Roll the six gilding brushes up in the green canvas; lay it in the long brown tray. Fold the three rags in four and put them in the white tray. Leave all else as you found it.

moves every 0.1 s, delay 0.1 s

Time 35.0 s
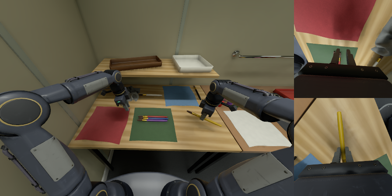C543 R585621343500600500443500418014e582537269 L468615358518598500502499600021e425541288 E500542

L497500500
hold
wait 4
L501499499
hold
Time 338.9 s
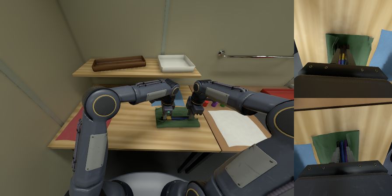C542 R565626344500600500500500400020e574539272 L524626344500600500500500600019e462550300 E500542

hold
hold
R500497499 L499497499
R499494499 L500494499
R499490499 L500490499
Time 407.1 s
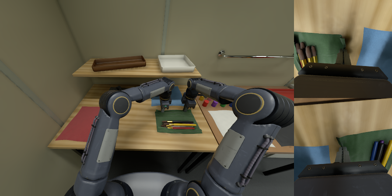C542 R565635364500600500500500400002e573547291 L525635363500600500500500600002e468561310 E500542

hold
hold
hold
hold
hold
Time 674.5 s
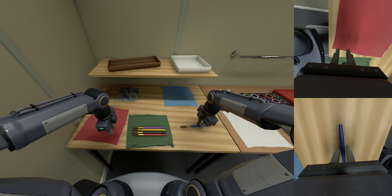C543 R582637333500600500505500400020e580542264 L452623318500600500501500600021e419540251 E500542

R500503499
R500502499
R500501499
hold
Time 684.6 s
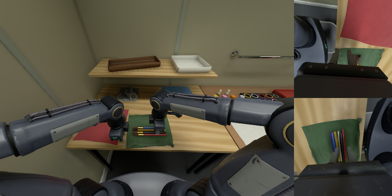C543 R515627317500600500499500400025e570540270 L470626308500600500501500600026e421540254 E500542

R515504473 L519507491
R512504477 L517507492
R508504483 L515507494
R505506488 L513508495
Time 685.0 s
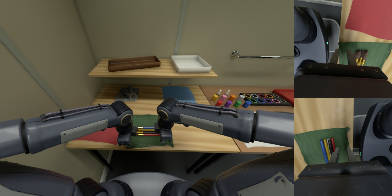C543 R520629308500600501499501400025e574539261 L478630305500600500501500600026e423539259 E500542

R503507492 L510508496
R502507495 L508507496
R501506497 L506505497
R501505498 L504504499
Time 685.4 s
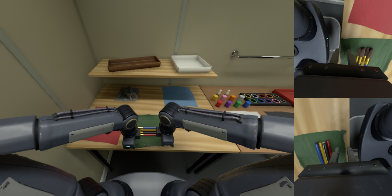C543 R521633306500600500499500400025e574539260 L481633304500600500501500600026e425539262 E500542

R500503499 L502503499
R500502499 L501502499
hold
hold
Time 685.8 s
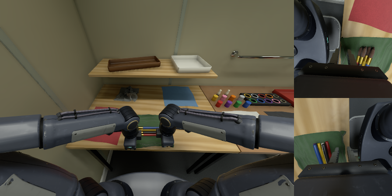C543 R521634306500600500499500400025e574539260 L482634304500600500501500600026e425539263 E500542

hold
R500497499 L499499499
R499495500 L497498499
R498492502 L494498499
R498491504 L492498500
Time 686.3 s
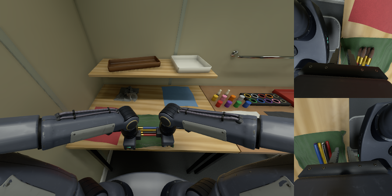C543 R521632306500600500499500400025e574539260 L481634304500600500501500600026e424539262 E500542

R498491506 L492498499
R497494507 L493498499
L495499499
R499499501
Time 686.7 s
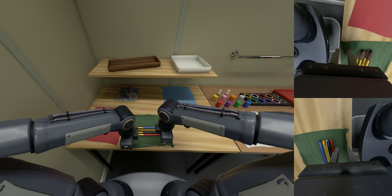C543 R520629309500600500499500400025e574539261 L478633304500600500501500600026e423539260 E500542

hold
L500499500
R499499500500500500540
R496498507500500500540 L498499499
R492497515500500500540 L496499499
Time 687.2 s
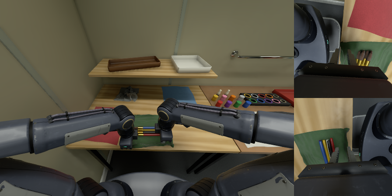C543 R519629310500600500499500400025e573539263 L477633304500600500501500600026e423539259 E500542

R489498519500500500540 L496499500
R489498520500500500540 L498499500
R490499518500500500530 L499499499
R491501515
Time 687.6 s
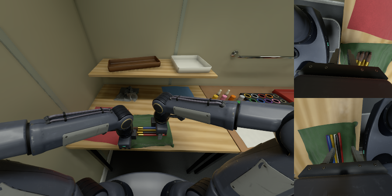C543 R515628318500600500499500400065e569540271 L476633304500600500501500600026e422539258 E500542

R492503513
R493505512
R494506509
R495507506
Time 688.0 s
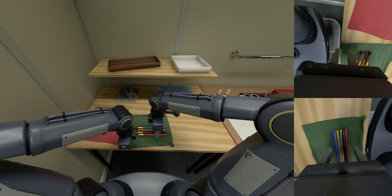C543 R511630324500600499499499400067e566541277 L476633304500600500501500600026e422539258 E500542

R497507503
R498508500
R499507499
R499507499
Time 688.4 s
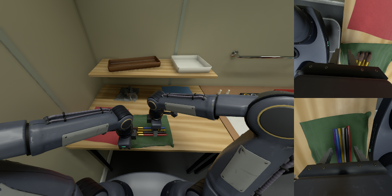C543 R510634325500600500499500400067e565542280 L476633303500600500501500600026e422539258 E500542

R499507499
R500507499
R500505499
R500504499
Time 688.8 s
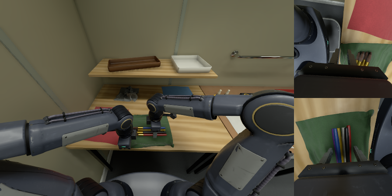C543 R510637325500600500499500400067e564542281 L476633304500600500501500600026e422539258 E500542

R500503499
R500503499
hold
hold
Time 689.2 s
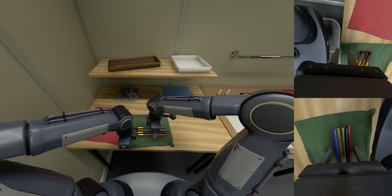C543 R510638325500600500499500400067e564543282 L476633303500600500501500600026e422539258 E500542

R500500500
hold
hold
hold
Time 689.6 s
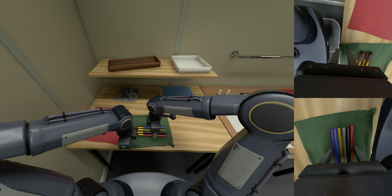C543 R510638325500600500499500400068e564543282 L476633304500600500501500600026e422539258 E500542

hold
R500499499501500500497
hold
hold
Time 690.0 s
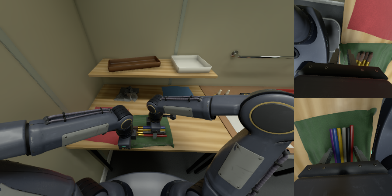C543 R510638325500600500499500400068e564542282 L476633303500600500501500600026e422539258 E500542

R501500499
R501500499500500500497
hold
R500499499500500500497
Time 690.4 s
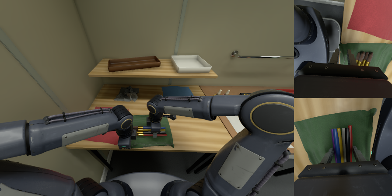C543 R510638325500600500499500400062e564542282 L476633304500600500501500600026e422539258 E500542

hold
R500499499500500500497
hold
R500499499500500500497
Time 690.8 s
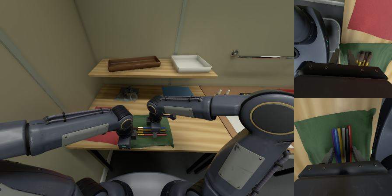C543 R510638325500600500499500400057e564542282 L476633303500600500501500600026e422539258 E500542

hold
hold
hold
hold
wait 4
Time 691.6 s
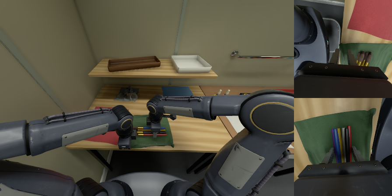C543 R510638325500600500499500400056e564542282 L476633303500600500501500600026e422539258 E500542

R500499500
R500498500
R500498500
R500498501
R500499502
